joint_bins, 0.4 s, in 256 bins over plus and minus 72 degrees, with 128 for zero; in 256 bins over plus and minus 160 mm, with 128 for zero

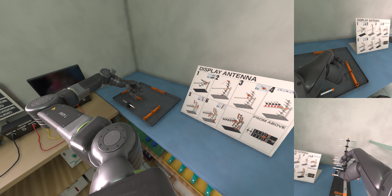R joints 76 33 3 107 73 -99 34, 486 -218 424, 26 64 -72, 86 18 47, 24, tips 15 28 124, 24 66 125, 6 66 125, -10 40 66, -22 39 59. L joints 96 133 -92 89 143 -67 -22, 189 613 143, 26 -60 -75, -93 -37 -3, 18, tips 15 -24 125, 15 -70 125, 6 -43 74, -10 -40 66, -22 -39 59. Torso joints 213. Base. Head 69 34. Camera 83 84 514, 23 77 -60, 93 -36 -11

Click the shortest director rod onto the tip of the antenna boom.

128 128 128 128 128 128 128 63 128 128 128 128 128 128 128 128 128 128 128 128 128 128 128 137 117 122 85 126 105 112 47 128 128 128 128 128 128 128 128 128 128 128 128 128 128 128 128 128 128 128 128 128
